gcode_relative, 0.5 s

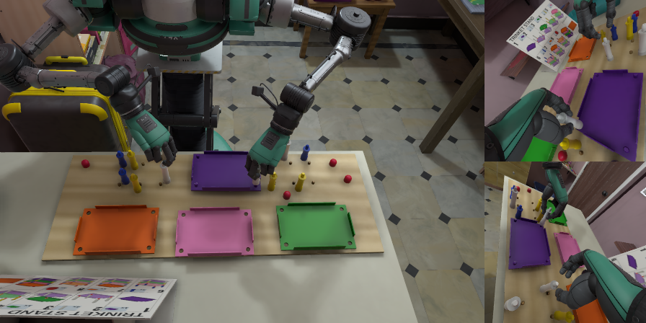R 457 -5 130, 0 -1 -100, 64 77 -1, 28, tips 15 25 124, 24 68 125, 6 69 125, -10 40 66, -21 39 60. L 477 247 98, 0 0 -100, -77 64 -1, 9, tips 15 -34 124, 24 -57 125, 7 -57 125, -10 -42 56, -22 -41 51. Camera 1029 158 862, -60 5 -80, 1 100 5

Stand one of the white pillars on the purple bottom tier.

T1 G91 G1 X0.2 Y-0.3 Z0.0
T2 G91 G1 X1.5 Y1.8 Z-4.0 A0.2 B-1.0 C0.0 S0.0
